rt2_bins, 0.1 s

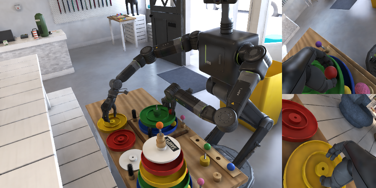R 644 -295 51, 0 0 -100, 88 48 0, 50, tips 15 15 124, 24 79 125, 6 79 126, -10 40 66, -21 39 60. L 317 -78 102, 0 0 -100, 29 96 0, 29, tips 15 -24 124, 24 -68 125, 6 -68 125, -10 -43 55, -22 -42 51. Base. Camera 890 879 845, -33 -81 -48, -90 42 -10

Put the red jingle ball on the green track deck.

0 128 128 127 128 128 128 124 128 128 128 128 128 128 128 128 128 128 128 128 128 128 128 128 128 128 128 128 128 216 128 134 130 129 125 128 128 125 128 128 128 128 128 128 128 128 128 128
